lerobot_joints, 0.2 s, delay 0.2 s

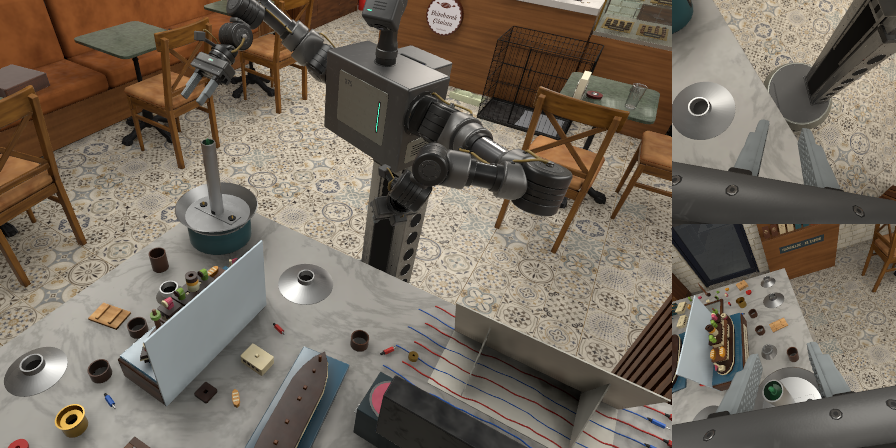R joints 141 38 -113 125 -59 -15 -17, 574 -194 471, 79 20 -58, 25 -97 0, 50. L joints 117 75 -106 133 -69 40 -136, 314 314 265, -24 -52 -82, -92 40 1, 33. Torso joints 753. Base. Camera 1055 951 1036, -51 -57 -64, -77 63 5
{"right_j1.pos": 140.5, "right_j2.pos": 38.2, "right_j3.pos": -112.6, "right_j4.pos": 124.9, "right_j5.pos": -58.7, "right_j6.pos": -14.6, "right_j7.pos": -17.3, "right_grip.pos": 46, "left_j1.pos": 117.2, "left_j2.pos": 75.5, "left_j3.pos": -106.3, "left_j4.pos": 133.4, "left_j5.pos": -69.2, "left_j6.pos": 40.0, "left_j7.pos": -135.7, "left_grip.pos": 30, "t1.pos": 753.0, "forward.pos": 0.0, "left.pos": 0.0, "turn_left.pos": 0.0}

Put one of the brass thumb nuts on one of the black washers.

{"right_j1.pos": 140.4, "right_j2.pos": 38.6, "right_j3.pos": -112.7, "right_j4.pos": 124.8, "right_j5.pos": -58.6, "right_j6.pos": -14.6, "right_j7.pos": -17.7, "right_grip.pos": 46, "left_j1.pos": 117.1, "left_j2.pos": 75.2, "left_j3.pos": -106.3, "left_j4.pos": 133.2, "left_j5.pos": -69.1, "left_j6.pos": 40.0, "left_j7.pos": -135.6, "left_grip.pos": 30, "t1.pos": 753.0, "forward.pos": -27.0, "left.pos": -1.5, "turn_left.pos": 6.7}
